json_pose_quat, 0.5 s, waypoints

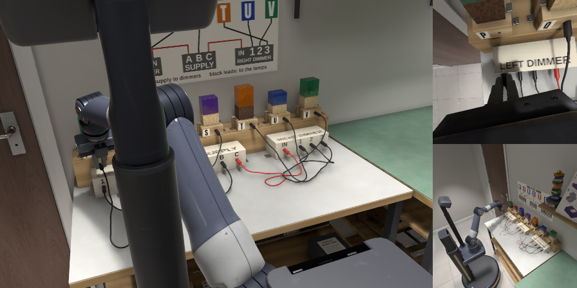R 669 224 130, 41 7 -91, 18 -98 0, 11. Base. Camera -335 176 621, 86 -27 -43, -33 -94 -5
{"arm": {"position": [0.669, 0.224, 0.130], "rotation": [0.017, -0.973, -0.086, -0.213], "gripper": 0.011}, "base": [0.000, 0.000, 0.000]}

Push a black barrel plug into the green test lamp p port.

{"arm": {"position": [0.736, 0.229, 0.132], "rotation": [-0.002, -0.976, -0.004, -0.217], "gripper": 0.000}}
